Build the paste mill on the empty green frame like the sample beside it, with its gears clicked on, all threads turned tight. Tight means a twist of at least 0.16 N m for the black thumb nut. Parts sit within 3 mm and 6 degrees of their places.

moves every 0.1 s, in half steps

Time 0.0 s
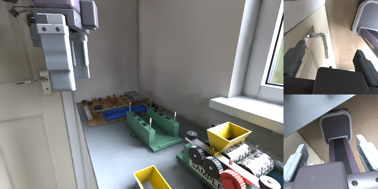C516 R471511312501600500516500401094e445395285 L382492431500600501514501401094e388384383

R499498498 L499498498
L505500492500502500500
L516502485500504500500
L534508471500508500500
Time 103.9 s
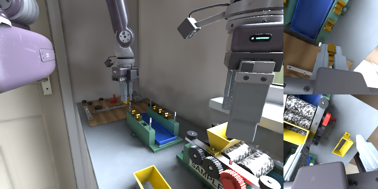C516 R538524300501600500456501410094e500408294 L488543381500600501428501431013e462421377

L563478418498534501500
L559486423497532499500
L552502433497526499500
L536534453499518498500
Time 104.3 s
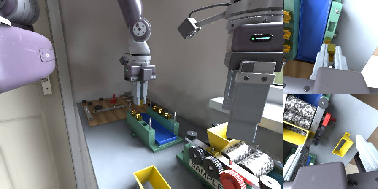C516 R538524300501600500456501410094e500408294 L501541364499600501414500449013e466423366

L519558474499510498500
L506556491
L500538500499502498500
L497518502
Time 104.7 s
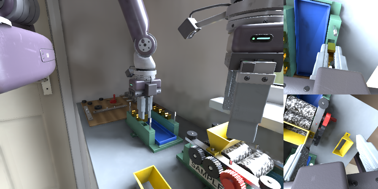C516 R538524300501600500456501410094e500408294 L504552361500600500411500454013e471433364

hold
L497498499
hold
L498500501
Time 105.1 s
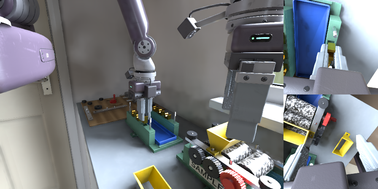C516 R538524300501600500456501410094e500408294 L503553361500600500411500454013e471434363

hold
L498502501
L497506499
L496510498
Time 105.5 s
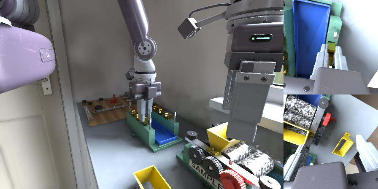C516 R538524300501600500456501410094e500408294 L504554361500600500411500454013e472435363

L494510499
L497508502
L498506504
L497506507
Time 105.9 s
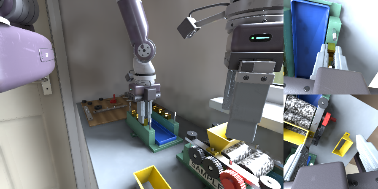C516 R537524300501600500456501410094e500408294 L503555360500600500411500454013e472436363

hold
L496508505
L498504501
L497508499
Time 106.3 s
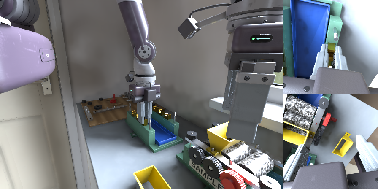C516 R538524300501600500456501410094e500408294 L503556361500600500411500454013e473436364

L497516499
L497522499
L497524499
L496526501
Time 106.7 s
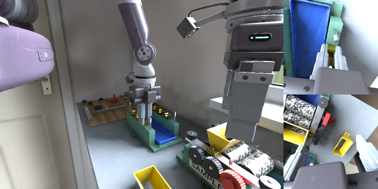C516 R537524300501600500456501410094e500408294 L504557361500600501411501454014e473438363

hold
L496526501
hold
hold
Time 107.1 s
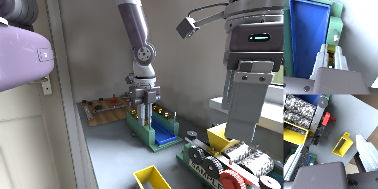C516 R537524300501600500456501410094e500408294 L504557361501600500411501454014e473438364

L497512502
L497502502
L498498501
L498498501500500500510
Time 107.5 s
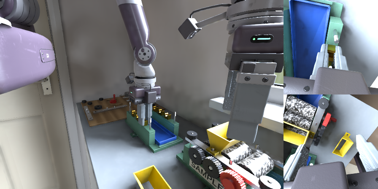C516 R538524300501600500456501410094e500408294 L504557361500600500411500454013e473438364

L498498501499500498509
hold
hold
hold
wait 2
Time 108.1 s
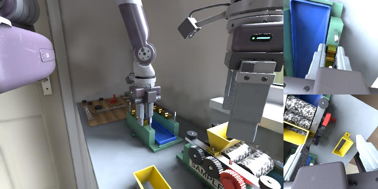C516 R538524300501600500456501410094e500408294 L504557361501600500411500454022e473437364

L496486501
L497472502
L497454514
L495444529
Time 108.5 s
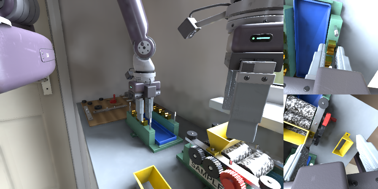C516 R538524300501600500456501410094e500408294 L503551362501600500411501454022e471432365

L494456557
L493476581
L491492596
L490498602501500502540
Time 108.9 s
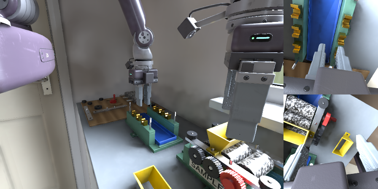C516 R538524300501600500456501410094e500408294 L502545378501600499411500454022e468427376

L490500602501500502540
L490502602502500499540
L489502603502500499540
L489502603503500501540
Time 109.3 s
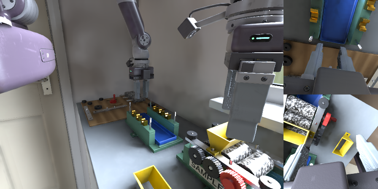C516 R538524300501600500456501410094e500408294 L501545398501600499411500454031e466428390

L491502604503500501540
L492502605502500499528
L491502604
L490500605
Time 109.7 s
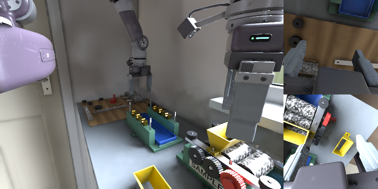C516 R538524301501600500456501410094e500408294 L499546423501600499411500454090e463432403

L491500604
L491502604
L490504602
L491508596
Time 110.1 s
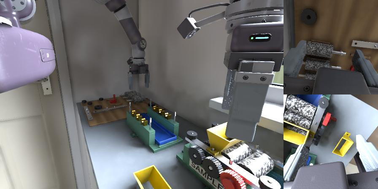C516 R537524301501600500456501410094e500408294 L497546446501600499411500454090e460439416

L494524575
L495542551
L496542524
L497532507
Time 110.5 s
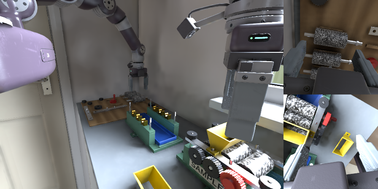C516 R537524301501600500456501410094e500408294 L497553458501600499411500454090e459450422

L497516499
hold
L499500498
hold
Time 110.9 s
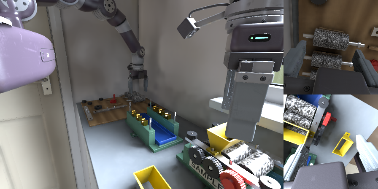C516 R537524301501600500456501410094e500408294 L496556458501600500411501454090e459452423

hold
L501506497
L501516494
L501528494
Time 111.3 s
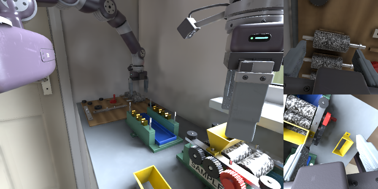C516 R537524301501600500456501410094e500408294 L497558458501600500411501454090e459453422

L501534497500500500500
L499530498
L498522497
L499510498
